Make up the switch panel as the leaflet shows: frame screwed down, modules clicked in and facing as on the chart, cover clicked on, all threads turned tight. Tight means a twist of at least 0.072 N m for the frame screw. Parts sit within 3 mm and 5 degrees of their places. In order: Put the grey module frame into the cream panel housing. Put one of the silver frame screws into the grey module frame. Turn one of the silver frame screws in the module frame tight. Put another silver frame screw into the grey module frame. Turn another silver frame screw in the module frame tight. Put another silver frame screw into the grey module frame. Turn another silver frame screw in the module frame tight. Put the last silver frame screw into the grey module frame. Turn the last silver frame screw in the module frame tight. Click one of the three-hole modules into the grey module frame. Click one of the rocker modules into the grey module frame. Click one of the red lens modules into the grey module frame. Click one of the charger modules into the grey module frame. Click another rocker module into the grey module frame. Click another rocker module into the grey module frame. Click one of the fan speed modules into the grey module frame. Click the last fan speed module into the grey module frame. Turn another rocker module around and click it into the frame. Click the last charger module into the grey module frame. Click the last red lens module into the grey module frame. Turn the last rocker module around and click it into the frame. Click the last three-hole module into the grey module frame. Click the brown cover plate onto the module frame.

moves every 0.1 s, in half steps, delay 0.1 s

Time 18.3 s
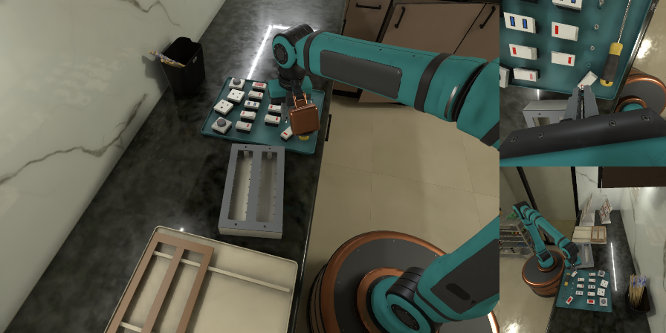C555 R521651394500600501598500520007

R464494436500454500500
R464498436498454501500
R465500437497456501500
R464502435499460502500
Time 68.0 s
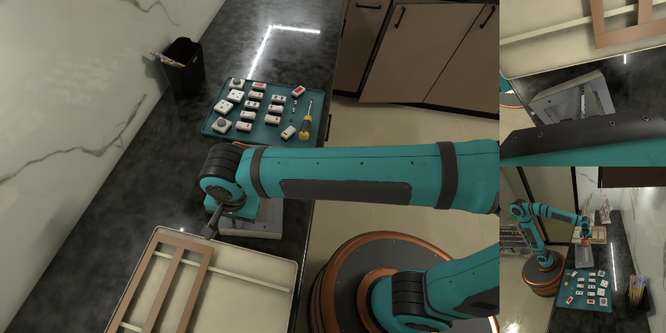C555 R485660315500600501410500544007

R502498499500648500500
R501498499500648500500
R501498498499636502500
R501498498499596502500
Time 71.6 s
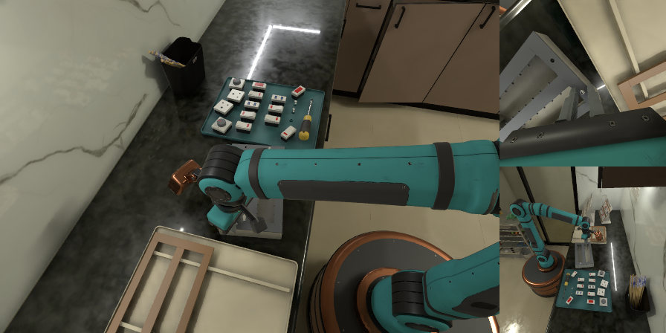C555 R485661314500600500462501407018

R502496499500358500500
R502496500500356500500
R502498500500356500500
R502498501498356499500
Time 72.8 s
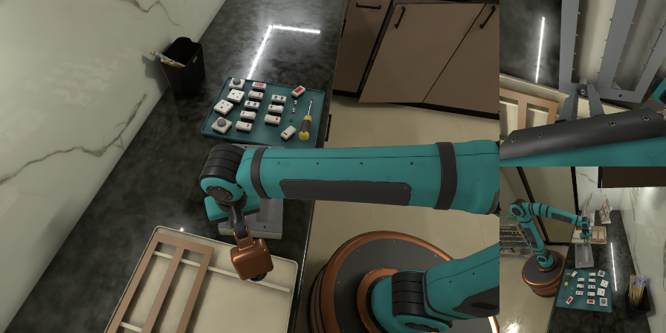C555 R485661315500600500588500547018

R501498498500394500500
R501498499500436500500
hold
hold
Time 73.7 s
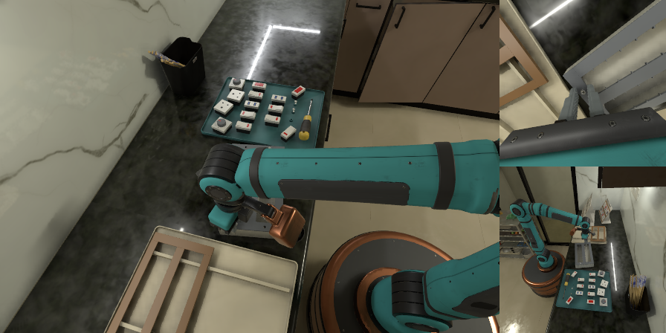C555 R485661315500600500549500587008

R502498499500500500500
R502498499500516500500
R502498499500558500500
R502498499500600500500
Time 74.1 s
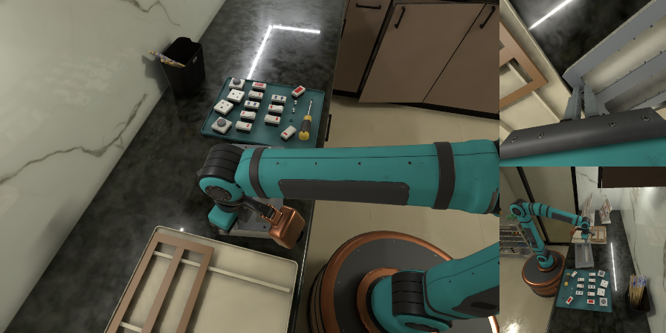C555 R485661315500600500556500583008

R502498499500630500500
R501498499500640500500
R501498498499644502500
R501498498499644502500
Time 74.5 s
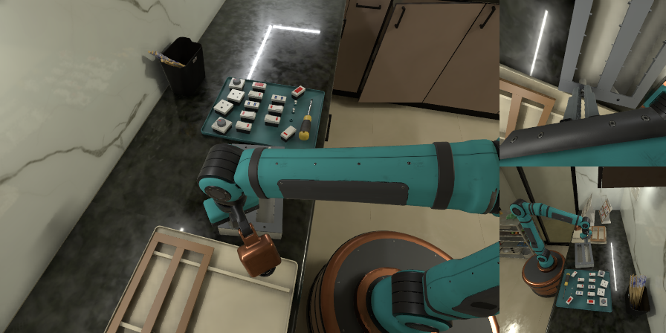C555 R485661315501600500598499521008

R500498498500644502500
R502496498500644502500
R502496498500644502500
R502496499501644502500
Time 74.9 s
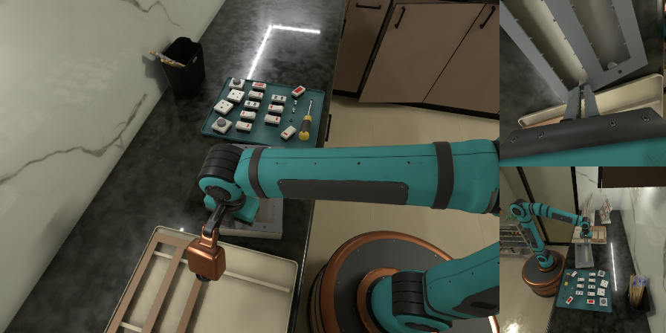C555 R485661315501600500583499444008

R500496500501644502500
R500496500501644501500
R500496500502644501500
R500496500502644501500
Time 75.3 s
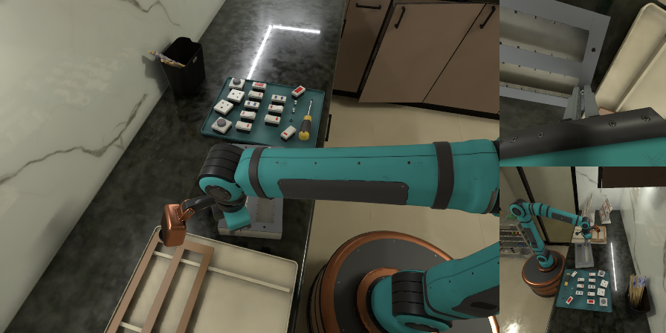C555 R485661315501600500515499401008

R500496500502644502500
R500496500502644502500
R502496499502644501500
R502496499502644499500
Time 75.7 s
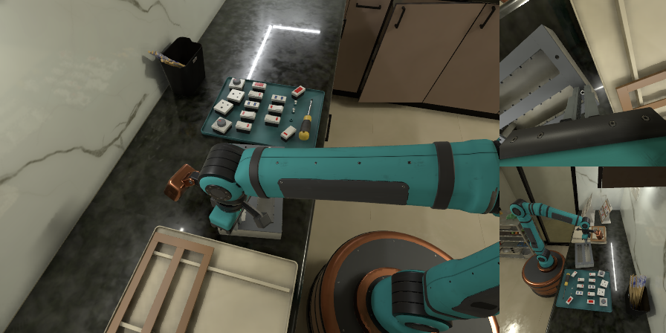C555 R485661314500600499439499421008

R502496499502642499500
R503496500501642498500
R502496501501644498500
R502496501500644500500
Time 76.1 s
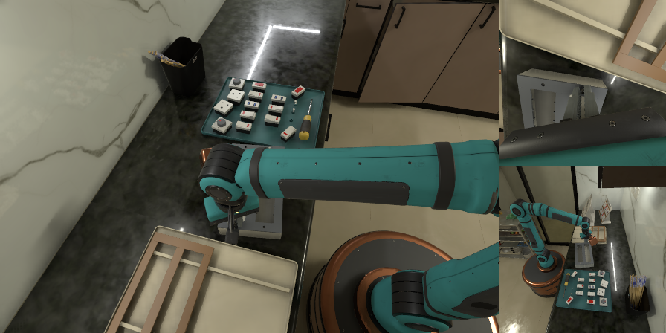C555 R485661314500600500401500490008

R502496500500644500500
R502496500500644500500
R503496501499644498500
R503496501499644498500
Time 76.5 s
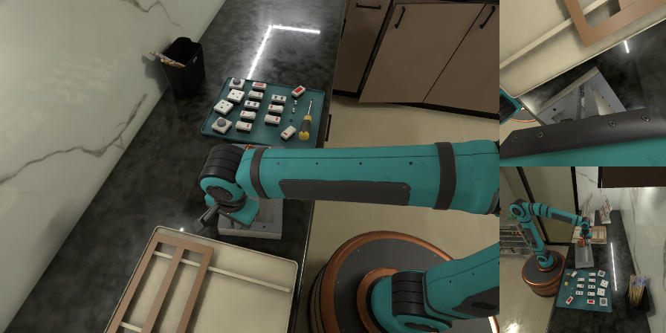C555 R485661314499600500425499566008

R503496500500644497500
R503496500500642497500
R504496500499612497500
R504496499500568500500
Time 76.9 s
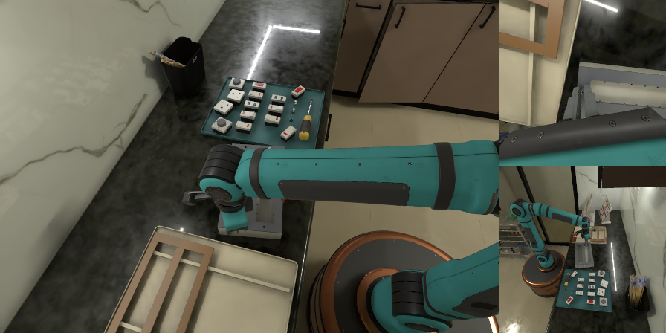C555 R485661315500600500493500600008

hold
hold
R502496500
hold
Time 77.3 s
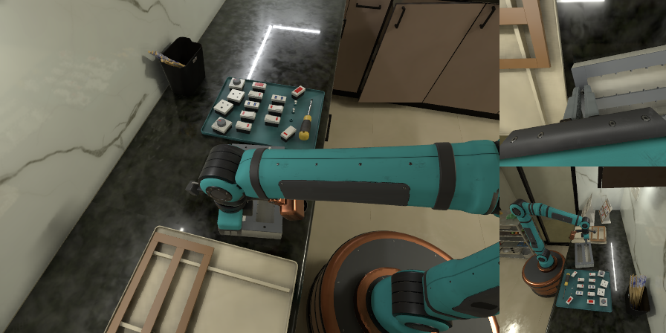C555 R485661315500600500506500600008

R502496500500498500510
hold
hold
hold
R502498500500486500500
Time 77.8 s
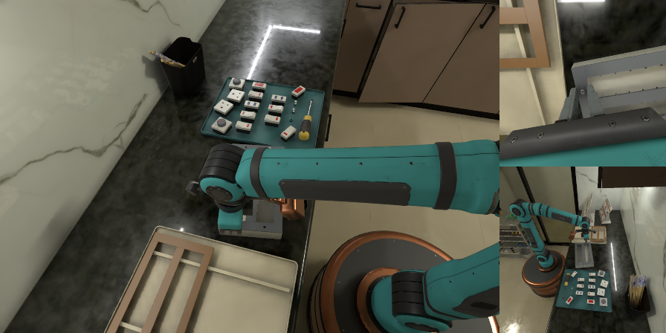C555 R485661315500600500505500600018

R502498500500446500500
R502498500500402500500
R502498498500370500500
R502498498500356500500
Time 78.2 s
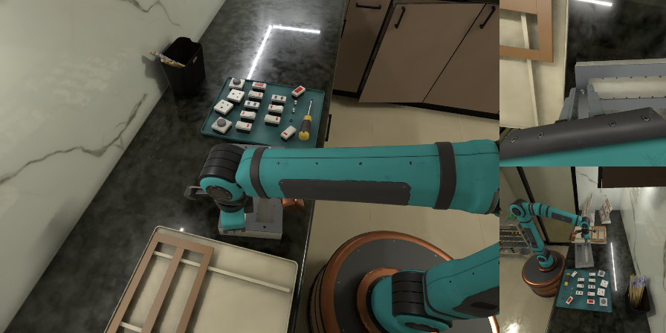C555 R485661315500600500473500596018

R503496499500352500500
R503496499500352500500
R501496499500352500500
R502498499501352502500
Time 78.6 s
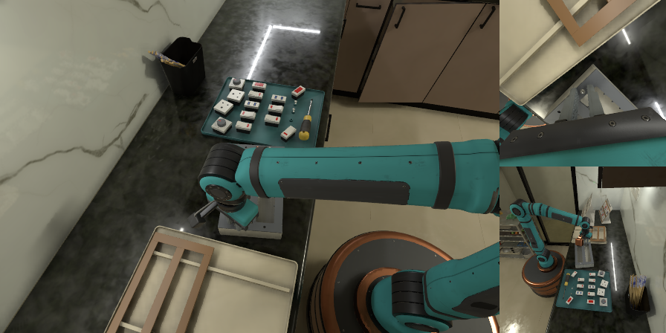C555 R485661315500600499411500545018

R502498499501352502500
R502498500500354502500
R502498500500354500500
R502498501500354500500
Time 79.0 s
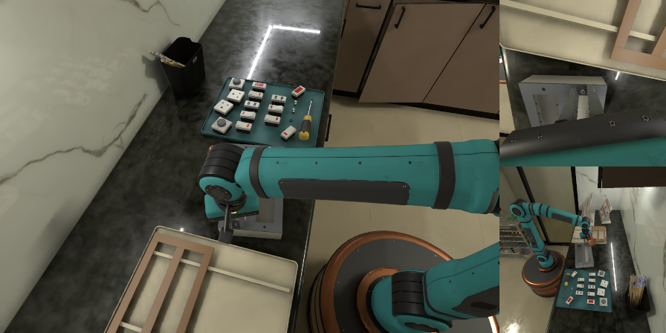C555 R485661315500600500407500464018

R503498499500352500500
R501498498499352502500
R502498499498352501500
R502498499498354501500
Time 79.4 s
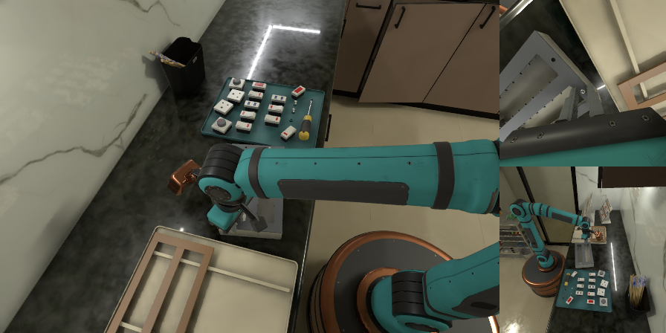C555 R485661315501600500464500407018

R502498499500354500500
R502498500500354500500
R502498500500352500500
R502498501498352499500
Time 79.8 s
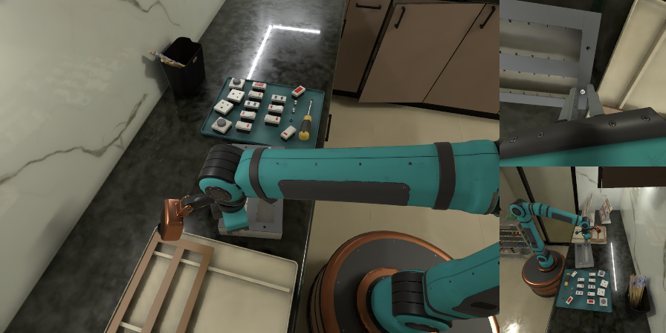C555 R485661315500600501545501411018

R501498498497352501500
R501498499497354500500
R502498499500354500500
R502496499500354500500
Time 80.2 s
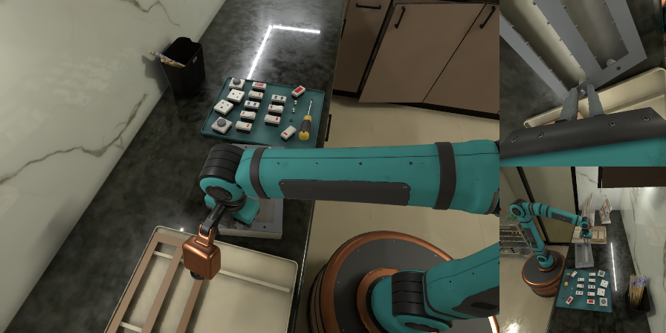C555 R485661314500600500596500473018

R502496500500352500500
R502498500500352500500
R502498500500352498500
R500498500501366498500
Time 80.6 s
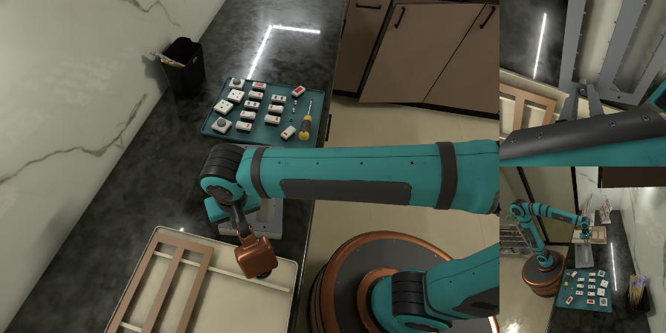C555 R485661315499600500585501553018

R500498500501408498500
hold
hold
hold
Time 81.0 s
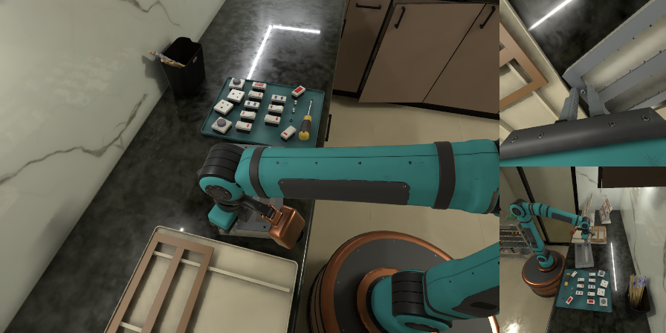C555 R485661315500600500548500588018

R502498499500500500500
hold
hold
R502498499500500500482
hold
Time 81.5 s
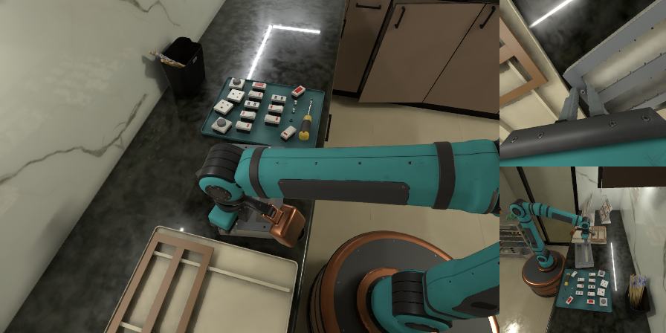C555 R485661315500600500548500588008

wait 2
R502498499500502500500
R502498499500532500500
R502498499500576500500
R502498499500616500500
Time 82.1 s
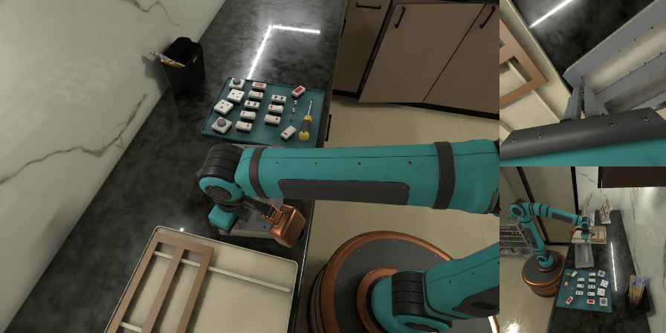C555 R485661315500600500555500584008

R502498499500636500500
R501498499501642501500
R503498499501644503500
R503498499499644502500
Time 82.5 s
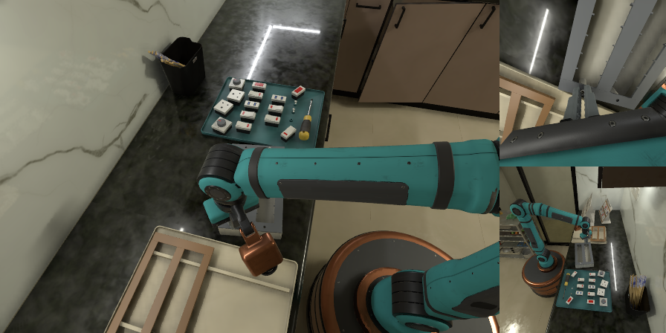C555 R485661315501600501597499524008

R502498498500644502500
R502496498500644502500
R502496499501644502500
R502496499501644502500
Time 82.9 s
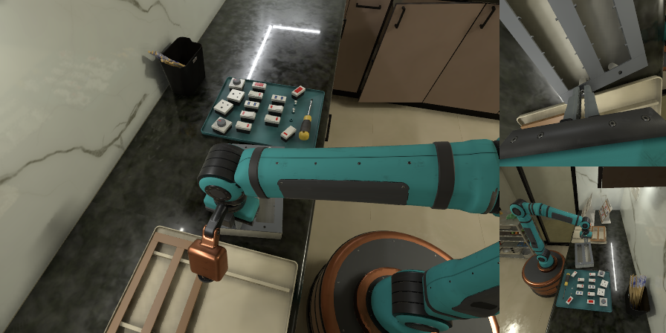C555 R485661315501600500584499446008

R502496499501644502500
R501496498502644501500
R501496498502644501500
R500496500502644501500
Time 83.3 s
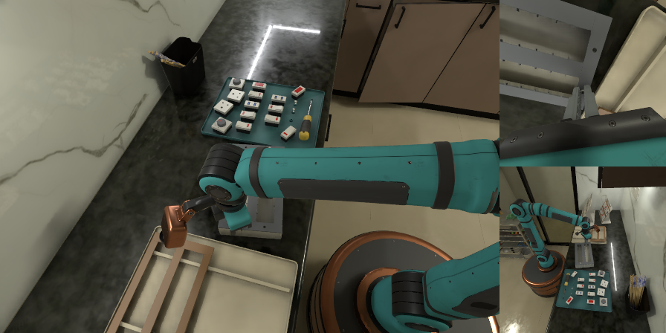C555 R485661315501600500518500402008

R500496500502644502500
R500496500502642502500
R500496500503642501500
R500496500500644500500
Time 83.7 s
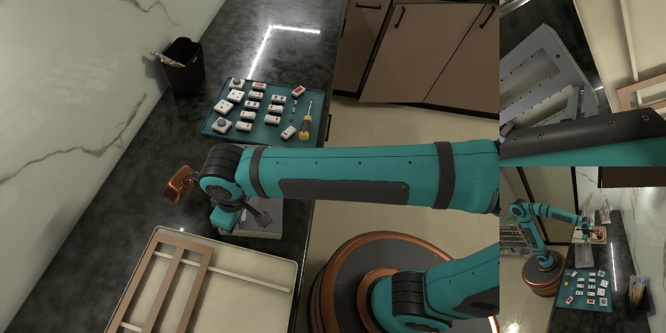C555 R485661314500600500441500419008

R500496500500644500500
R502496501500644500500
R502496501503644499500
R502496500502644499500
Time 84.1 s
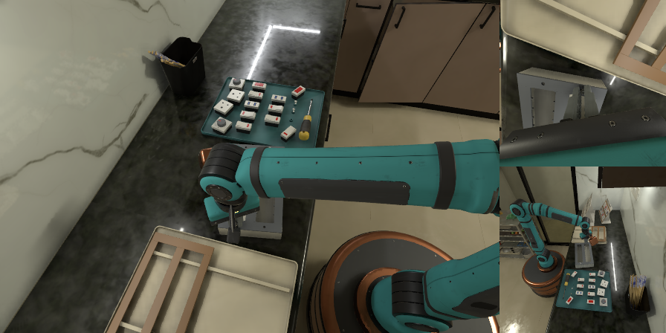C555 R485661314499600499401499487008

R502496500502644498500
R502496500500644500500
R502496499500644500500
R503496501500644500500
